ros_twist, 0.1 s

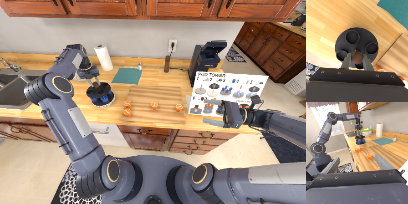R 332 -217 1163, 26 95 -18, 96 -28 -7, 110. L 564 447 1076, 1 0 -100, 44 -90 1, 34. Base. Camera 49 6 1548, 63 5 -77, 8 -100 0

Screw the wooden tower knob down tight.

right_twist: {linear: {x: 0.000, y: 0.000, z: 0.000}, angular: {x: 0.00, y: 0.00, z: 0.00}}
right_gripper: {position: 0.110}
left_twist: {linear: {x: -0.002, y: 0.003, z: 0.001}, angular: {x: 0.04, y: 0.00, z: -1.91}}
left_gripper: {position: 0.029}
cmd_vel: {linear: {x: 0.000, y: 0.000}, angular: {z: 0.00}}
